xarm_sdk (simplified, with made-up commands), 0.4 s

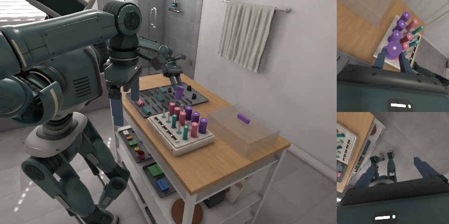R 349 -227 379, 0 0 -100, 0 -100 0, 110. L 412 344 175, 45 -53 -71, -55 -80 25, 36. Base. Camera 518 -667 662, -12 84 -53, 98 18 5
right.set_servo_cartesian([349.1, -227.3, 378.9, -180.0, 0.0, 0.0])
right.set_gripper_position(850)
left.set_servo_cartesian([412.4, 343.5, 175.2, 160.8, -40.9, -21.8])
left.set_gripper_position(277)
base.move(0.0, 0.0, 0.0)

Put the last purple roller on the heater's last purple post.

right.set_servo_cartesian([349.1, -227.3, 379.2, -180.0, 0.0, 0.0])
left.set_servo_cartesian([415.8, 338.8, 176.8, 176.6, -44.2, -45.2])
left.set_gripper_position(5)
base.move(0.1, 0.0, 0.0)
